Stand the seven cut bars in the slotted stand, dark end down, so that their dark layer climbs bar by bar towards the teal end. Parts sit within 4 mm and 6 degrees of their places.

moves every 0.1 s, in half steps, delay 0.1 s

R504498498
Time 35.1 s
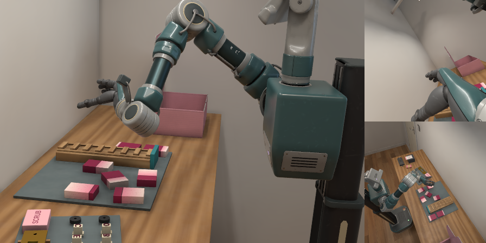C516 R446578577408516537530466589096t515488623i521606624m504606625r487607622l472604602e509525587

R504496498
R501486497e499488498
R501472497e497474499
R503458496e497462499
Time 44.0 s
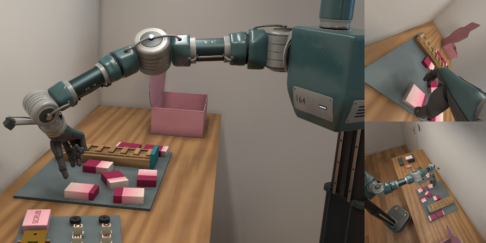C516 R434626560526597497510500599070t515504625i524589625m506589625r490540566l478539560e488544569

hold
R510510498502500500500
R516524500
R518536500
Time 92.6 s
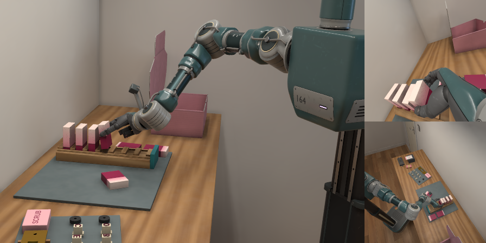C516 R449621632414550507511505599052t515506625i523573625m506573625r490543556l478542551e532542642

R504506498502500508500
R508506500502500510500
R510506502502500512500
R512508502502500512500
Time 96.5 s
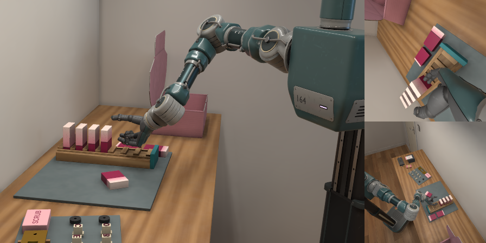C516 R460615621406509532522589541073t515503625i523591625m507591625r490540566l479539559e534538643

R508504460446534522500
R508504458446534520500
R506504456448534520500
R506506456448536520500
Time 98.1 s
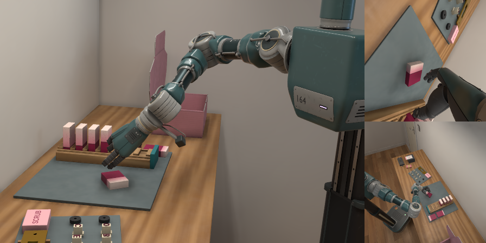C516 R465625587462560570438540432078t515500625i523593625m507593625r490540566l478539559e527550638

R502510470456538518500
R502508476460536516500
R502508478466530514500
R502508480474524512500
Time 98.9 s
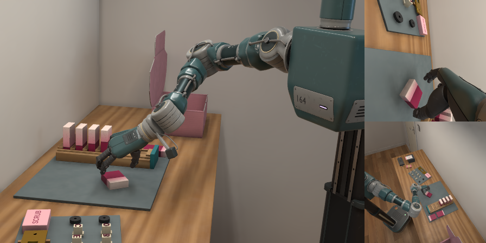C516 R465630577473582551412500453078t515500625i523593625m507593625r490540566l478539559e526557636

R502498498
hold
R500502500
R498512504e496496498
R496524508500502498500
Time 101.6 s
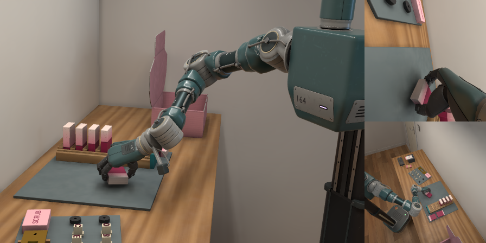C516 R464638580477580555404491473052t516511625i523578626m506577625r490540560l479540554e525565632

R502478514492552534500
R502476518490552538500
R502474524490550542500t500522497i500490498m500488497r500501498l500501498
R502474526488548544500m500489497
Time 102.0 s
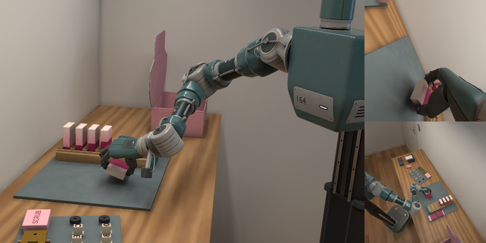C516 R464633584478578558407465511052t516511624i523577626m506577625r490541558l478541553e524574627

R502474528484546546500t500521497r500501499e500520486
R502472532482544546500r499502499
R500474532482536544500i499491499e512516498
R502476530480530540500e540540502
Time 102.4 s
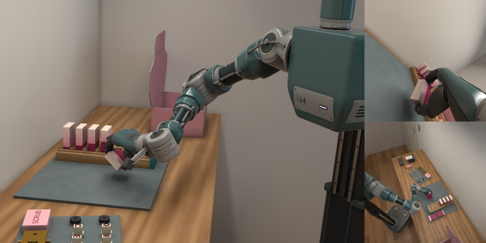C516 R463627590471577557433442545052t515510624i524577625m506577625r490542556l478542551e524579624

R504476534478528542500e556550504
R504476542474528544500e554538508
R502476546470528546500e546520514
R502476548464526546500
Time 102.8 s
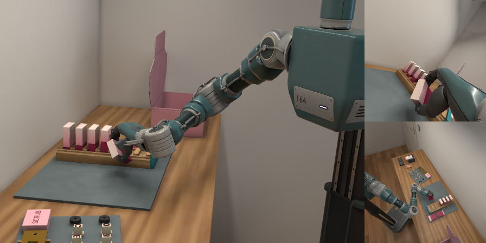C516 R462623598458576550464436568052t515510624i524577625m506577625r490543556l478542551e534587625

R502476550460522544500
R502478552456520542500t502522497
R502482554450518538500
R500486556446516534500
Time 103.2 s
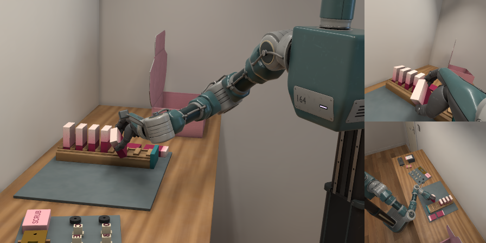C516 R462619609442574534495455589052t515510624i524577625m506577625r490543556l478542551e543586631

R500490554446514530500
R500492552450510522500e562492524
R498494550458508516500e558494518
R496498550468506510500e548498510
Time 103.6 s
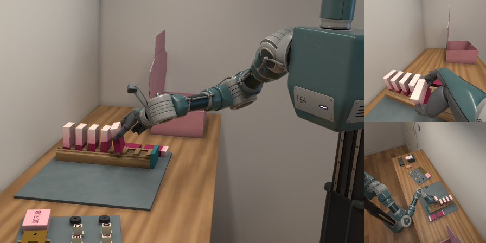C516 R460617620430571511509493599052t515510624i524577625m506577625r490543556l478542551e556584638

R496502546480504506500e536500506
R498504534490500502500
R500502520498500500500
hold
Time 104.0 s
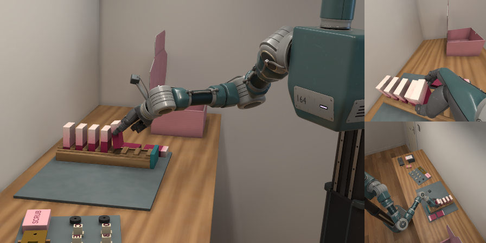C516 R459618629428569503511507599052t515510624i524577625m506577625r490543556l478542551e564583639

R502498500
hold
hold
R502502502500502500500
R502504506
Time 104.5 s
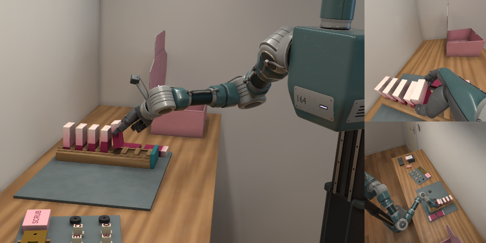C516 R459618629428569504511506599052t515510624i524577625m506577625r490543556l478542551e564583639

R502506506498502498500
R502508502
R500508500
R498506498500500502500
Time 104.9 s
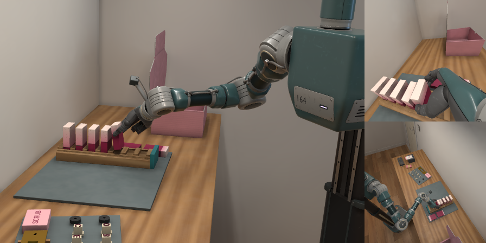C516 R459620630429570504513507599052t515510624i524577625m506577625r490543556l478542551e564584639

R498506498502500504500
R502508498502500508500
R508508500502500510500
R512506502502500512500e526520490
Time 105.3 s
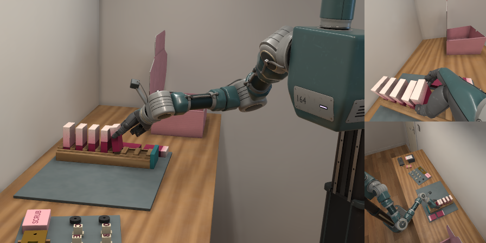C516 R459622630426567505512507599052t515510624i524577625m506577625r490543556l478542551e565585638

R512506502504500512500e528528482
R510508498504500512500e526530480
R508508492508500510500e518528478
R506508490510500508500e512526478
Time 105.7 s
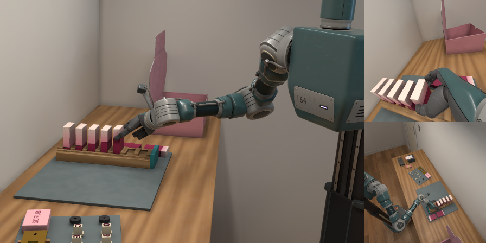C516 R461623631421561506512505599052t515510624i524577625m506577625r490543556l478542551e570590635

R504504492508500506500
R504502496
hold
hold
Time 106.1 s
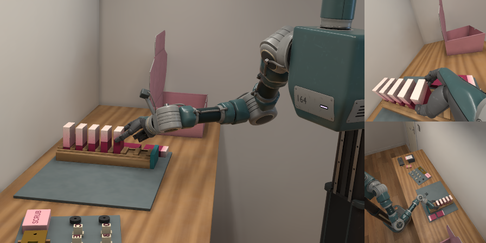C516 R461624630419558509512501599052t516510624i524577625m506577625r490543556l478542551e572594632

Rt501511500i500495500m500494499
Rt499500500i499500500m500499500
Rt500499500i500501500m500501500
Rt500499500i500502500m500502500
R500500498t500499500i500503500m500503500
Rt500498500i500503500m500503500
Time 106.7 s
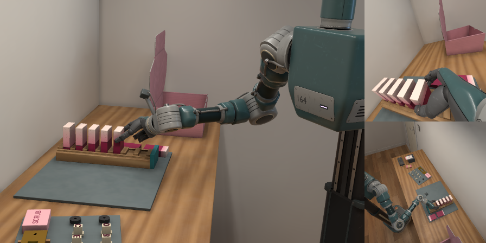C516 R461624630419558509512501599057t516507624i524579626m507579626r490543556l478542551e572594632

Rt500497500i500503500m500503500
Rt500499500i500504500m500504500r500499502l500499501
R504490498502496498500t500497500i500507500m500508500r500498506l501498505
R508478496504490498500i500507500r500499505l500499504
R512470498506482498500r500499503l501498504
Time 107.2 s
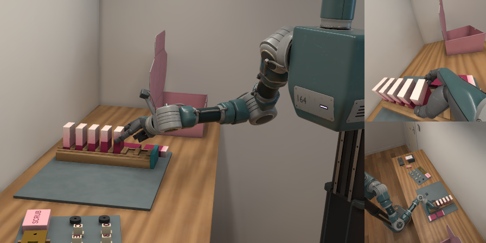C516 R461624630419558509511500599064t516505625i524584626m507584626r490542558l478541552e573593633

R516472502512472496500t499500500r500500502l501498503
R518478506520462494500r500500502l501499503e550454530
R522482510528454494500r500500502e564458520
R526484512534450496500r500500502e576474505
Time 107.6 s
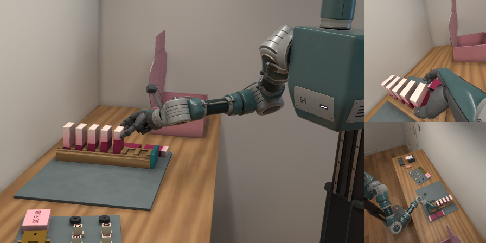C516 R464618630421561498491491599070t515504625i524589626m507589625r490541562l479538557e580586638

R528486512540450496500r500500502l500500502e578488491
R528488512544452498500r500500502e572498481
R528492512546454498500e564500478
R528496512546456500500t500501500m500499500r500499501
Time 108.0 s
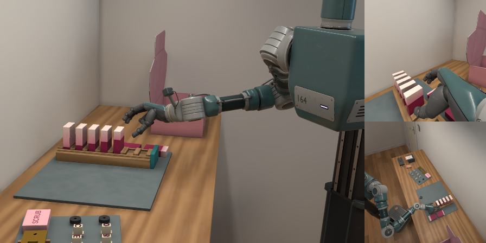C516 R470616633426566488456466583070t515504625i524589626m507589625r490541565l478539559e596582637

R528496512546456500500t500507500i500497500m499496500r500499500l501501499
R528498512548456498500t500502500i500499500m500498500r500499501l501500500
R528500512548458498500t500505500i500498500m500497500r501500500
R526502510546458500500t500499500m500501500
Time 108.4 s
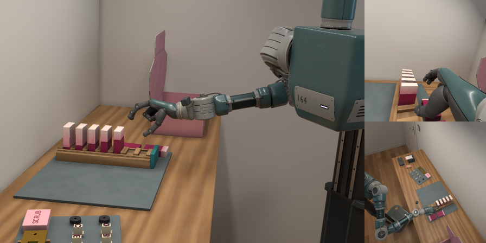C516 R476615636431571488433443548064t515508625i524587626m506586626r490540566l479539559e606578636

R526504508546458500500
R526506508548458500500m500501500r499500500
R524506510548458500500r499500500
R526508510548458500500
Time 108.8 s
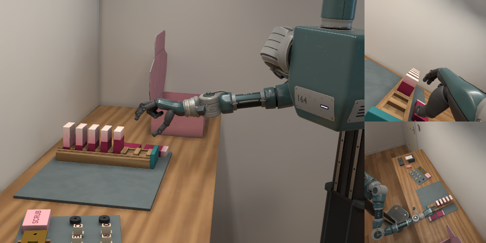C516 R482616639434575493425434503064t515508625i524587626m506587625r491540566l479539560e611580632

R526508510548458500500
R526510510548456500500
R524510510548454498500e482514502
R522512510546454498500e476520500
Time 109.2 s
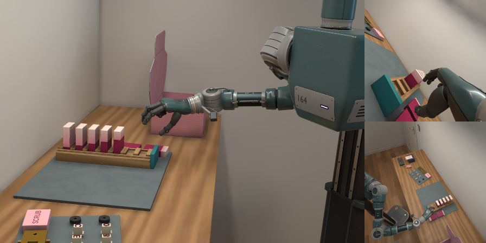C516 R488618642435576500431441457065t515507625i524587626m506587625r490540566l479539560e611582630

R522514510546454498500e472520502
R522516510546452496500e470502514
R522518512546450496500e466496520
R520518512542450496500e464496520
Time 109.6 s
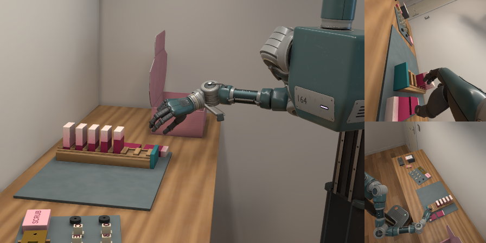C516 R493621645435576504453464420065t515507625i524587626m506587625r490540566l479539560e606585631

R516518510536454494500e464492522
R514518508532458494500e464496518
R512520508526464494500e466498514
R508522508518474494500e472496512
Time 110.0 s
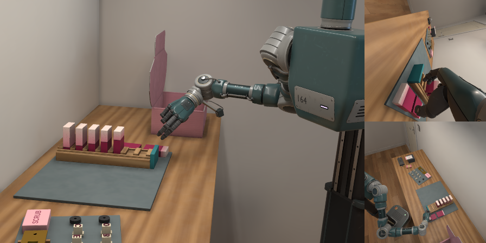C516 R497625648436577503484490402065t515507625i524587626m506587625r490540566l479539560e600584634

R506524506512482496500
R504518502506490498500
R502508500
hold
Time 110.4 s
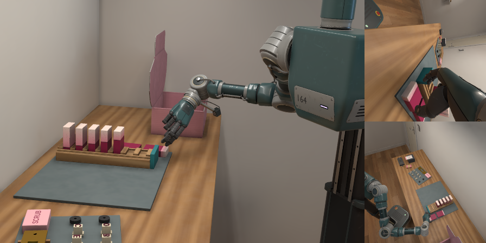C516 R498630650438578501499500400065t515507625i524587626m506587625r490540566l479539560e596584636

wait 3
R498500496
hold
R498500498
hold
hold
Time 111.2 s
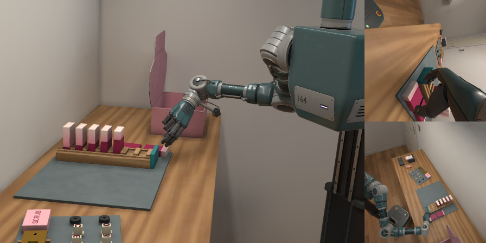C516 R498631650438579501498500400065t515507625i524587626m506587625r490540566l479539560e596584636

R500500496
R498508496502500498500
R496520494
R492530494
R492534496
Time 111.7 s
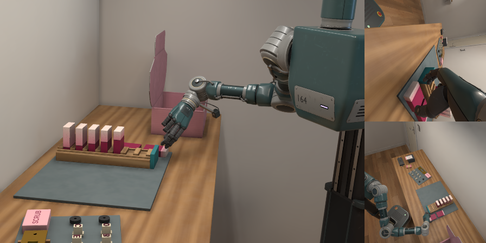C516 R498633650439579502498501400065t515507625i524587626m506587625r490540566l479539560e595584636

R494530498
R496524498
R498518498
R498512498
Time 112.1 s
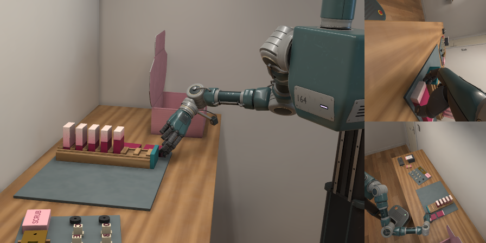C516 R496639650439579502498501400065t515507625i524587626m506587625r490540566l479539560e593586635

R498506498
hold
R500502498
Rt500502500i500498500m500497500
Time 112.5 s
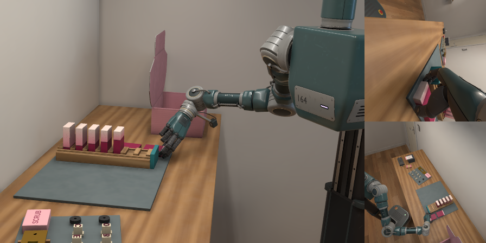C516 R496641650439579501499501400065t515507625i523587626m506587625r490540566l479539560e592587635

Rt500508500i500492500m500492500
Rt500501500i500499500m500499500
R498502498t501509499i500495500m500496499r500500499l500501499
Rt501516498i500491499m500494498r500500497l500500497
Rt501524496i500487499m500488498l501500497
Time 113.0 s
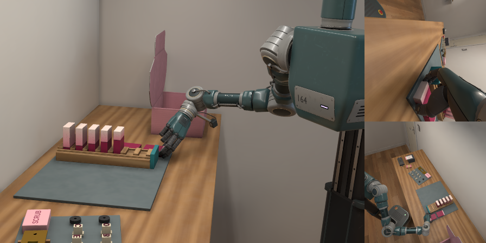C516 R496641650439579501499500400058t515511625i523585625m506583625r490540566l479539560e592587635

Rt501520497i500487499r500500497l501500497
Rt501521496i500485499m499487498r500500497l501501497
Rt501522496
Rr500500497l500500498
Rr500501497l500500498
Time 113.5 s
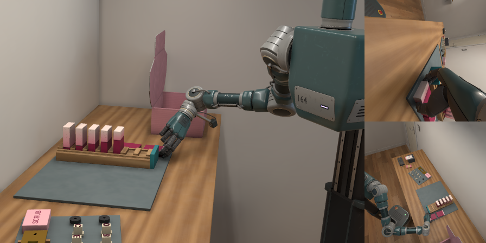C516 R496641649439579501499500400052t515515624i523583625m506581625r490540560l479540554e592587635

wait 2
R502498500r500501498l500501498
R502494500
R504488500
R506482498r500501499l500501499
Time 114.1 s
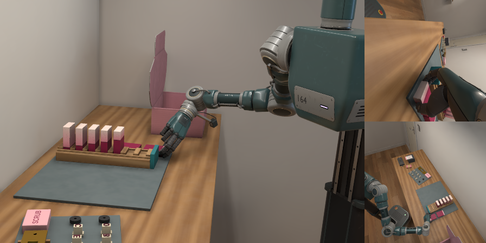C516 R496641650439579501498500400052t515514624i524582625m506581625r490541557l479540552e592587635

R508476498
R506474498
R504482498
hold
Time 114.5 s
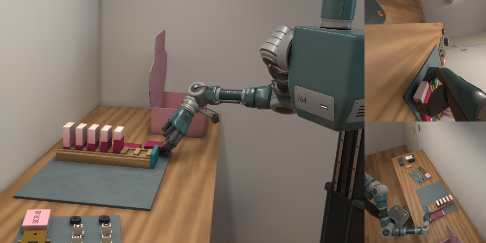C516 R498637650439579502498501400052t515514624i524582625m506581625r490542556l478541551e594585636

hold
hold
R500484498498504502500
R502468498494506504500
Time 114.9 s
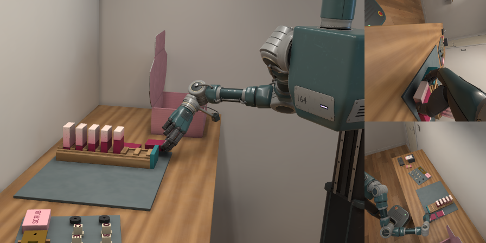C516 R498636650439579502498501400052t515514624i524582625m506581625r490542556l478541551e595585636

R502460498486512508500
R500460498478520514500
R498462498468528518500
R496466498462532520500e512546460
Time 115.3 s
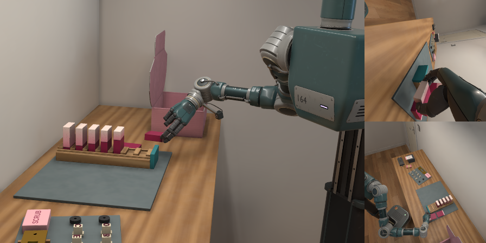C516 R498627650433574499487487402052t515514624i524582625m506581625r490542556l478541551e598586634

R494470498456534522500
R492472496452536522500
R492474496450536520500
R490474496450536518500
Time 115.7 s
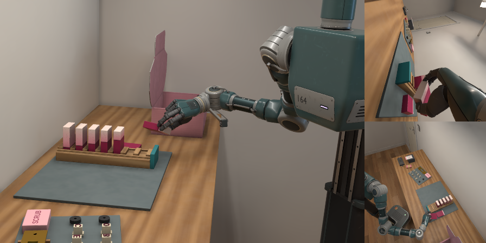C516 R496620650422563495467453418052t515514624i524582625m506581625r490542556l478541551e601596624

R488476496448534516500
R486476494446532514500
R484478494446530514500
R482480494446530512500
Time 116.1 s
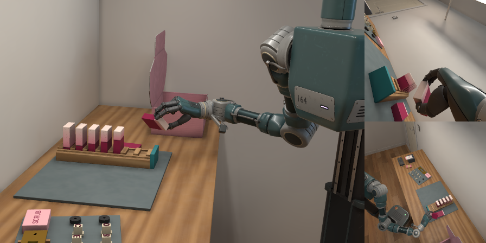C516 R493615649414551493458423453052t515514624i524582625m506580625r490542556l478541551e602605613

R482480492444530510500e492534444
R480482490444528508500e494530446
R480484490444528506500e498522454
R478486490442526504500e502516462
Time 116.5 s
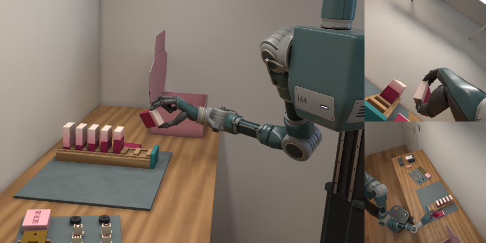C516 R489611648410542493458409498052t515514624i524582625m506580625r490542556l478541551e602611602

R478488488444526502500e506510470
R476490488446526498500e512502484
R478492488448524496500
R478492488452524496500
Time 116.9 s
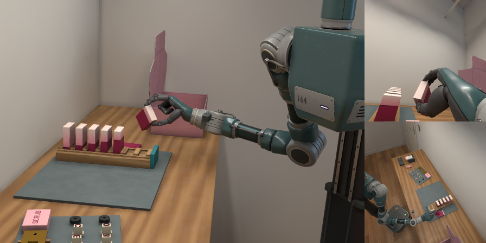C516 R484609646408540493461418543052t515514624i524582625m506580625r490542556l478541551e604613595

R480494488458522494500
R482494486462520492500
R482496486462520490500
R482498486462522490500
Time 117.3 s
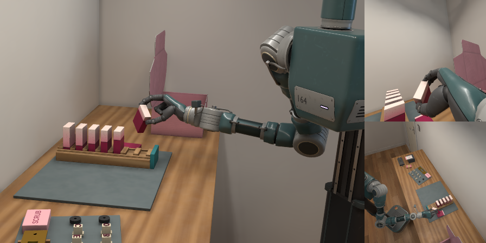C516 R480607644409542495467438572052t515514624i524582625m506580625r490542556l478541551e609608602

R480500484464524486500
R478502480464526482500
R478504478466528480500
R480504476468530480500t503524496i498487499m500489498r499501499
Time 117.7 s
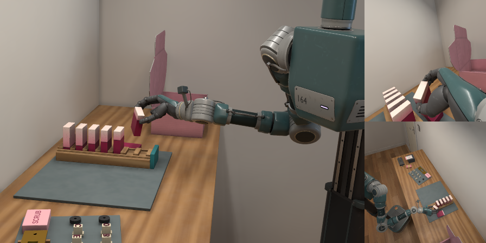C516 R475608641414550498477464590052t515514624i524582625m506580625r490542556l478541551e606602614

R482504474472532478500e428516515
R482506474476532476500
R484508474480530476500
R486508472484528478500
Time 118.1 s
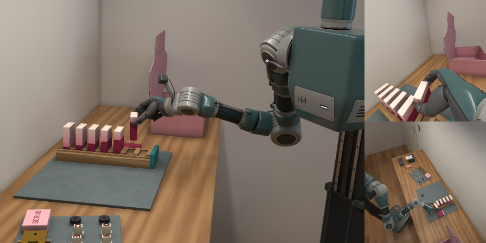C516 R472610636423564505495486599052t515514624i523582626m506580625r490543556l478541551e592606617

R488510472490524480500
R488512470494518484500e440512490
R492514474498512490500
R496510480
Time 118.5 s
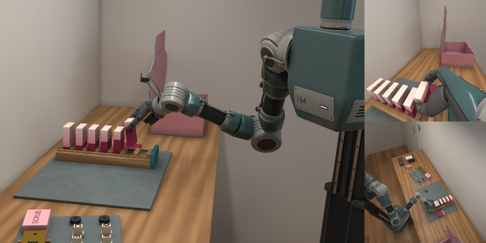C516 R469613630433574512509492599052t515514624i523582626m506580625r490543556l478541551e576610614

R500506486
R502500494498500500500
hold
hold
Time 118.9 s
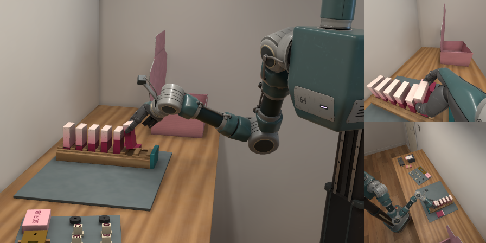C516 R469614628434574513511493599052t515514624i523582626m506580625r490543556l478541551e574611612

hold
hold
R504498500
hold
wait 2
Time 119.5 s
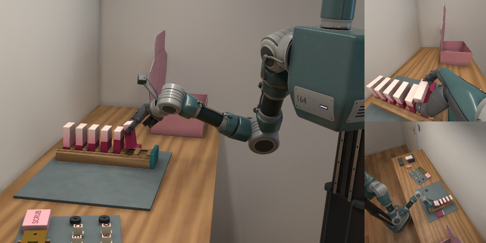C516 R469614628434574513511493599052t515514624i523582626m506580625r490543556l478541551e574611612

R504506500
R504514502500500502500
R500512500
R498508500500500502500
R500508498500500506500
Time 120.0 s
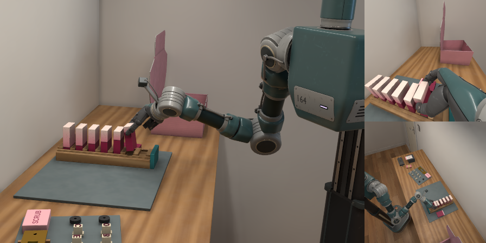C516 R469617629434574513511493599052t515514624i523582626m506580625r490543556l478541551e575611611

R504508498502500508500
R510506500502500510500
R512506500502500512500
R512506500504500512500t501524495e528500498
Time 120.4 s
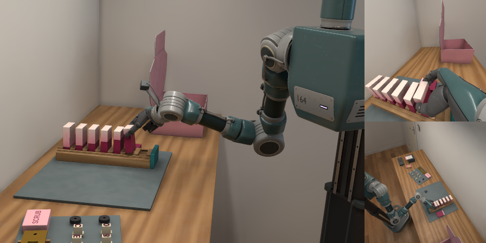C516 R469618629430570513511493599052t515514624i523582626m506580625r490543556l478541551e578612610

R510508496506500510500
R510508492508500510500
R508510490510500508500
R506504492508500506500
